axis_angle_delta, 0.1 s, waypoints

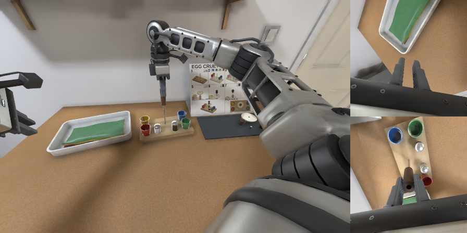R 517 -276 209, 0 0 -100, -91 41 0, 22. L 521 135 221, 50 0 -87, -87 0 -50, 18. Base. Head -35 38. Camera 110 -50 433, 64 -46 -61, -58 -81 0

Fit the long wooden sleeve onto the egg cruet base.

right position: 0.0 0.0 -0.3; gripper: 1.7
left position: 0.0 -0.1 0.1; rotation: 0.39 0.02 0.92 0.6
base: 0.0 0.0 0.0
head: 0.8 -0.2
